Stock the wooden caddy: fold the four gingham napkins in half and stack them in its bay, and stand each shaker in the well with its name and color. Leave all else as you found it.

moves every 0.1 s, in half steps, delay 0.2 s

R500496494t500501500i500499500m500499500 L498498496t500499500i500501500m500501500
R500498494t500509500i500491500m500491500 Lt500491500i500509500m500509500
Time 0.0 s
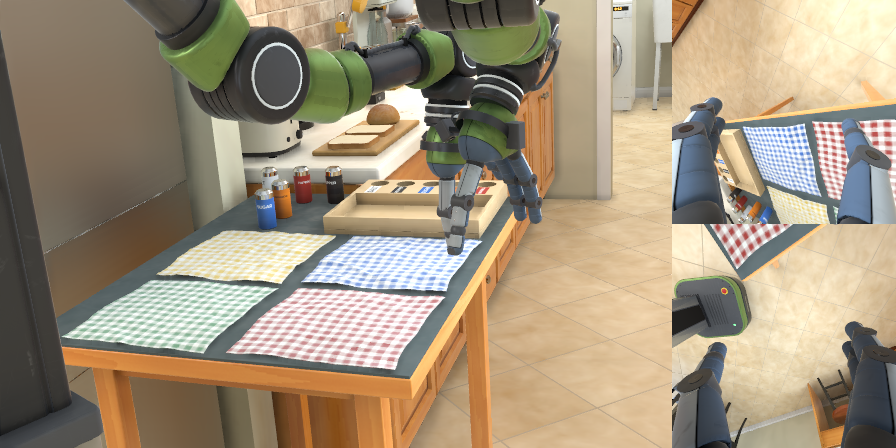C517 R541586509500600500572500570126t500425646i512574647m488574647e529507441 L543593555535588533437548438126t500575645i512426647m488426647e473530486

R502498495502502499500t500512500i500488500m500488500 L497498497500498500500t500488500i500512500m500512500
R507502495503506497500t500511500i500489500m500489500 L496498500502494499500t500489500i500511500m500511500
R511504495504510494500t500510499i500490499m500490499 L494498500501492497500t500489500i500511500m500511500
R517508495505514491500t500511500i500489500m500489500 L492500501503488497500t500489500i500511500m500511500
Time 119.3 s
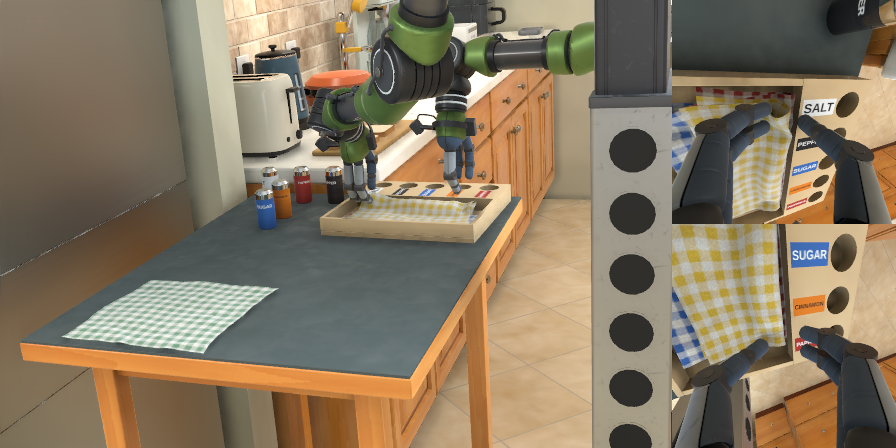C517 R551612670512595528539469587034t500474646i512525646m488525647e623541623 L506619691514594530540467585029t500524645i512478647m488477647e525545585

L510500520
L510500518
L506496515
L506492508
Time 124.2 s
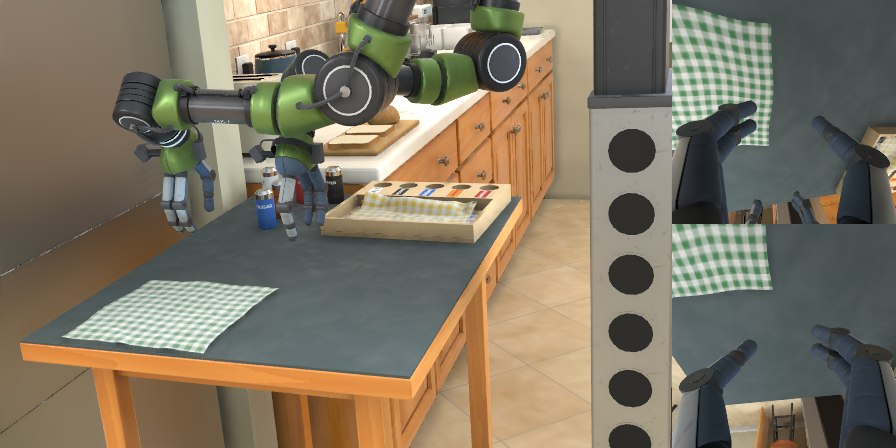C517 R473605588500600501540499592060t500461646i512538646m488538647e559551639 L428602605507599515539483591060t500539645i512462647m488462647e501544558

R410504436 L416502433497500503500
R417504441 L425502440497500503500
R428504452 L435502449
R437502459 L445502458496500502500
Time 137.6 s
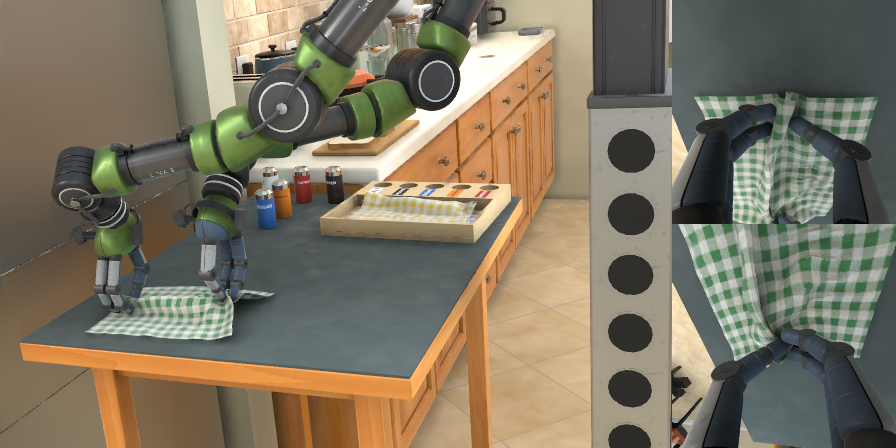C517 R445623569495599488539513591000t500495643i512506645m488507645e533556628 L404629583499600499536501593000t500505636i512491641m488491641e481549556

Lt500506506i500498503m500498503
Lt500507505i500497503m500497503
Lt500505503
Lt500504503i500498502m500497502
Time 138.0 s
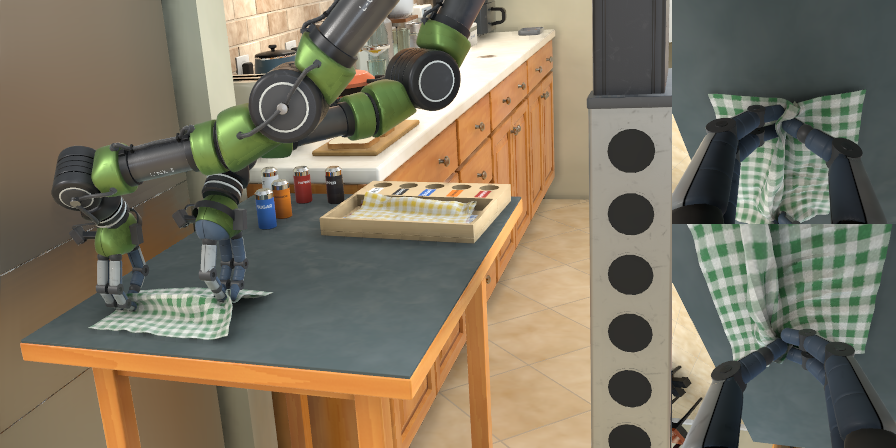C517 R445623569495599488539513591000t500495643i512506645m488507645e533556628 L404629583499600499536501593001t500509641i512491643m488491643e481549556

Lt500503502i500498501
Lt500503502i500498501m500498501
hold
Lt500502501i500499501
Lt500502501i500499501m500499501
Lt500502501
Lm500499501
Lt500500501m500501500
Lt500495499i500504499m500504499
Lt500489496i500509497m500509497
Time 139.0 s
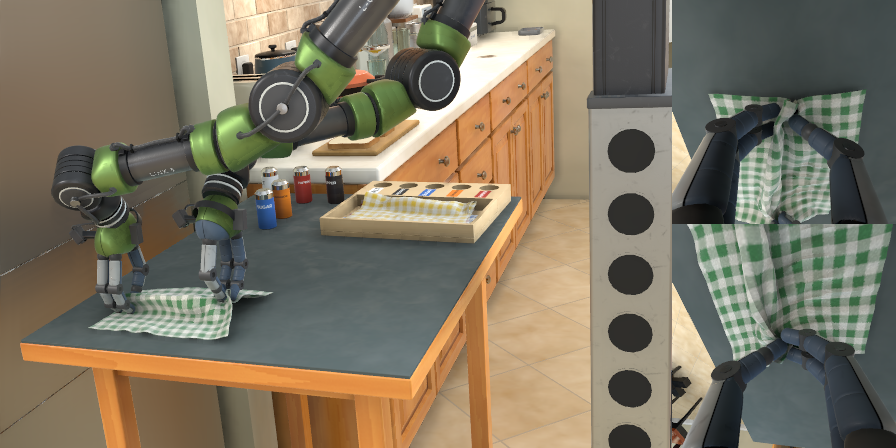C517 R445623569495599488539513591000t500495643i512506645m488507645e533555628 L404629583499600499536501593009t500514645i512487646m488487646e481549556

Lt500486494i500512496m500511496
Lt500488494i500510496m500510496
L503496501t500491496i500508497m500508497
Li500508497
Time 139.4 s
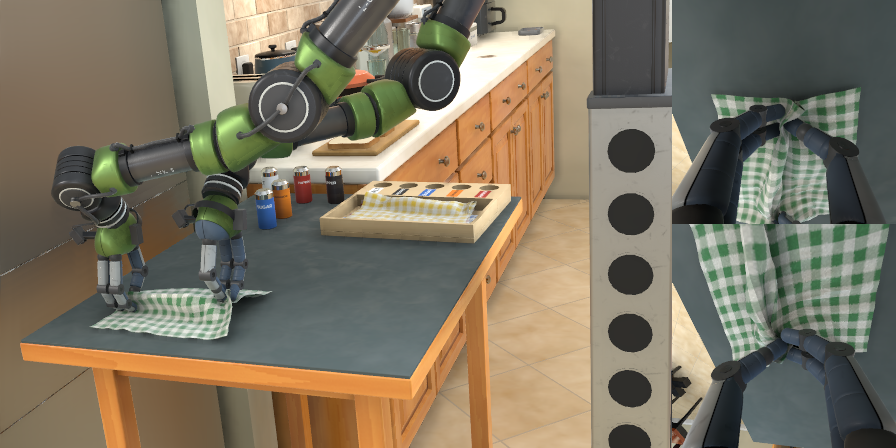C517 R445623569495599488539513591000t500495643i512506645m488507645e533555628 L404629583499600499537501593000t500507642i512493644m488493644e481549556

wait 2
R503496501 L503496501i500508497m500507497
R503494501 L504492500
R504490500 L504488500
R505488502 L505482502
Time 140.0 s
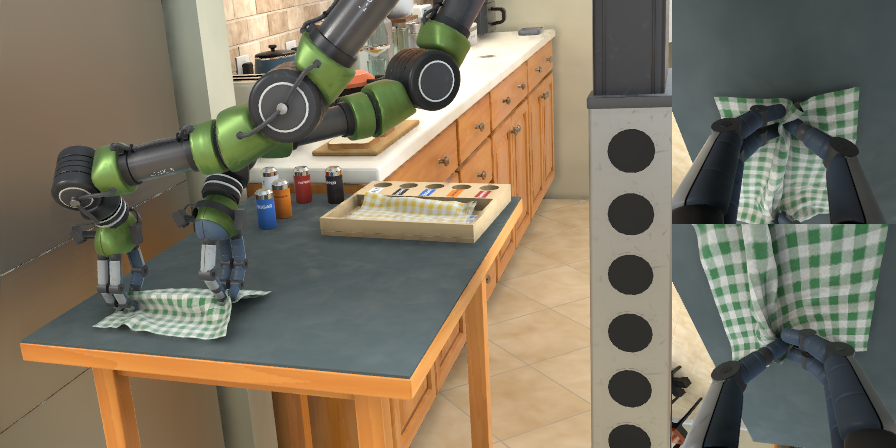C517 R445623569495599488539513591000t500495643i512506645m488507645e533556628 L404629584499600499537501593000t500507643i512493645m488494644e481549556

R505484502 L505478502t500490496i500508497
R505482502500498500500 L506474504
R505480502 L508474503
R505480502 L507472501502502499500t500490495i500509496m500508497
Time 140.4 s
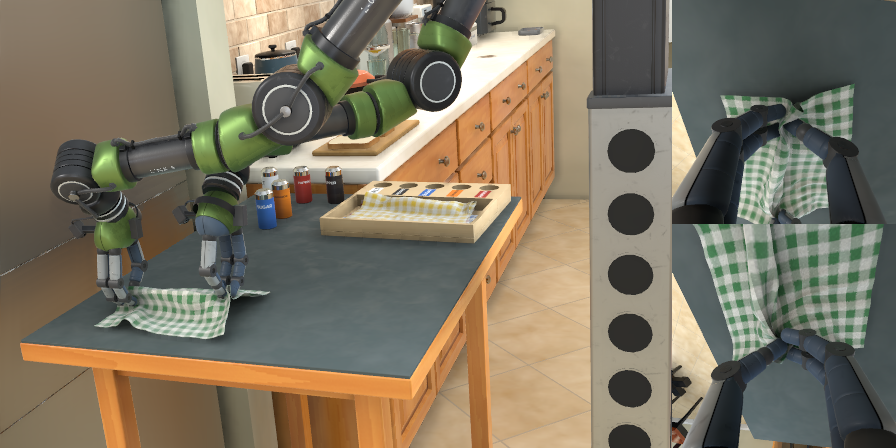C517 R445621569495599488539514591000t500495643i512506645m488507645e534556628 L404626584499600499537501593000t500507643i512493645m488494644e482550556

R505480502 L505472502
R504478500 L505472502
R504478500500498500500 L505472502
R504478500 L506472504
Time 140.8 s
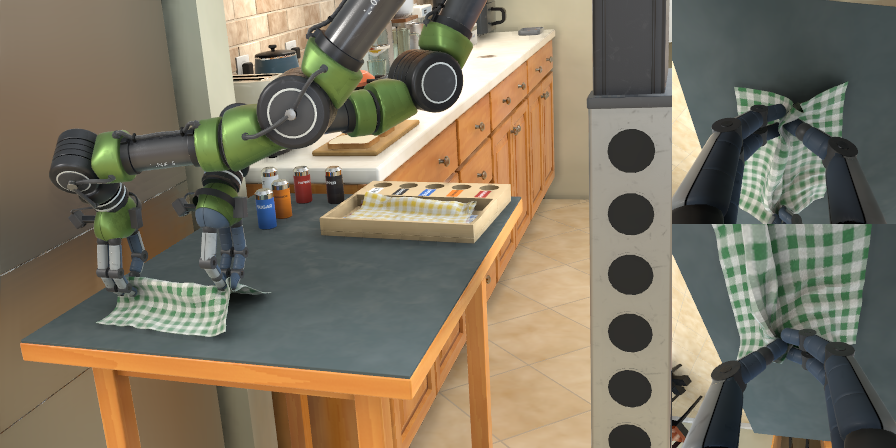C517 R446618570495599488538513591000t500495643i512506645m488507645e534557628 L405621584500600500537501593000t500507643i512493645m488494645e483551556

R505480502 L505474502
R505484502 L505478502
R505486502 L505484502
L503488503500502500500
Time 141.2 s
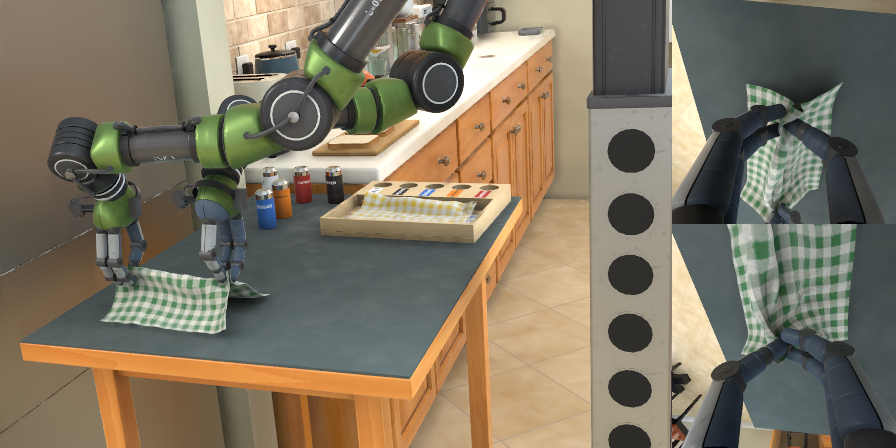C517 R446615570495599487537513592000t500495643i512506645m488507645e535557628 L405617584500600500537500593000t500507643i512493645m488494645e484552556

R503494501 L503492501
R503496501
hold
hold
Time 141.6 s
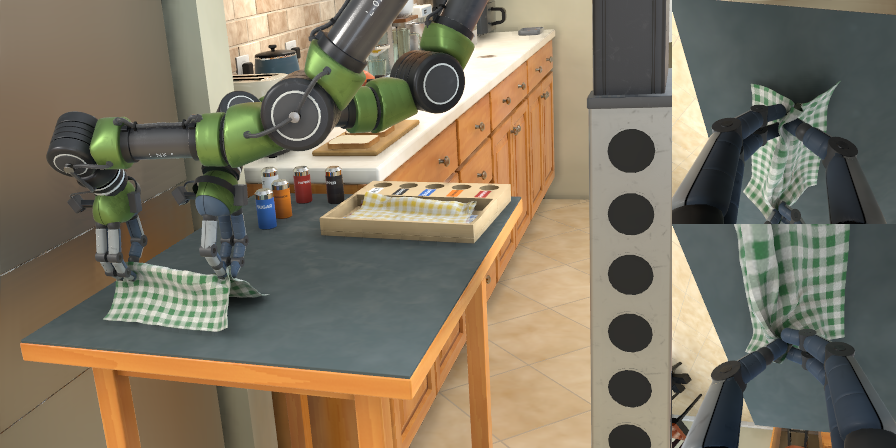C517 R446614570495599487537513592000t500495643i512506645m488507645e535557629 L405616584500600500538500592000t500507643i512493645m488494645e484552556

hold
R503494501 L504494500
R503482501e498480501 L503480501e496480502
R503462501e498464501 L503462501e496462502
R503444501e498450501 L503444501e496448502
R504436500e498446501 L505436502e496444502
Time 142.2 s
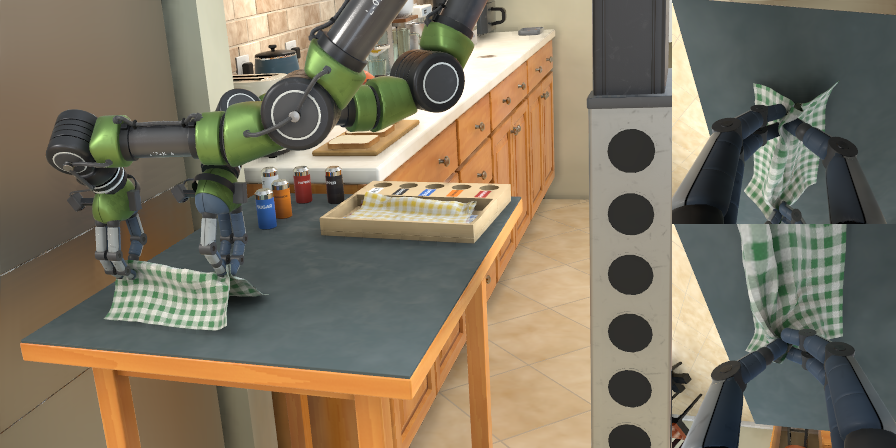C517 R446611570495599487537513592000t500495643i512506645m488507645e535555629 L405613584500600500538500592000t500507643i512493645m488494645e484550556

R504440500e498444501 L505438502e496444502
R503442501e497444499 L503440501e496442502
R503448501e496444500 L503448501e494442500
R501460502e496446500 L503460501e494442500
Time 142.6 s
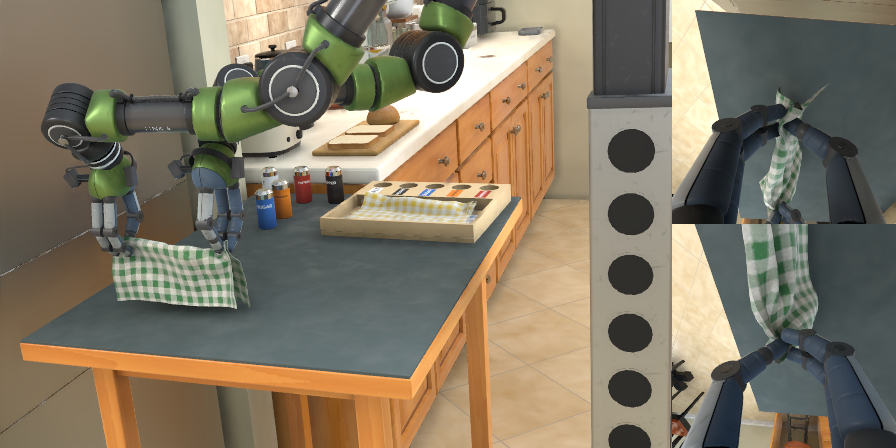C517 R446601570495599487537514592000t500495643i512506645m488507645e535546629 L406603584500600500538500592000t500507643i512493645m488494645e485541556

L503476501
R503490501
hold
R503496501
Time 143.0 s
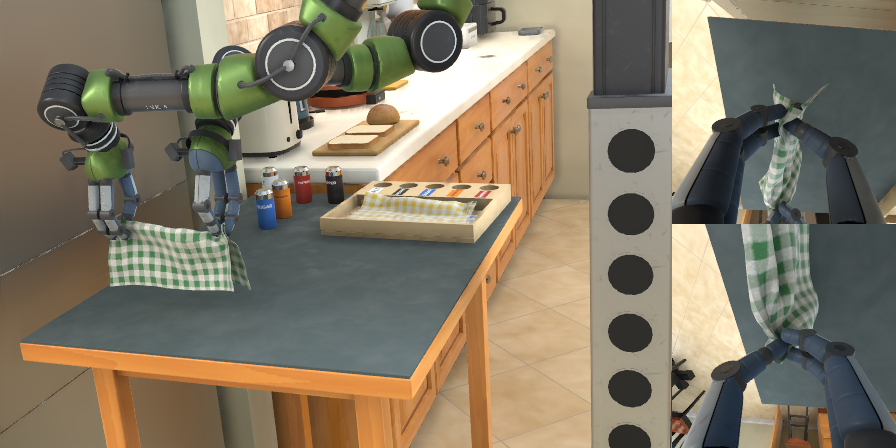C517 R446596570495599488538513592000t500495643i512506645m488507645e535539629 L405599584500600500538500592000t500507643i512493645m488494645e484534556

hold
hold
hold
hold
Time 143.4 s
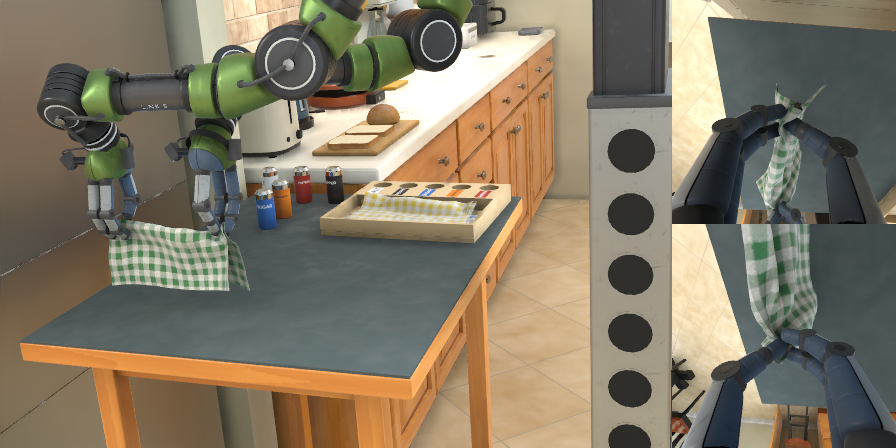C517 R446596570495599488537513592000t500495643i512506645m488507645e535539629 L405598584500600500538500592000t500507643i512493645m488494645e484535556

hold
hold
hold
hold
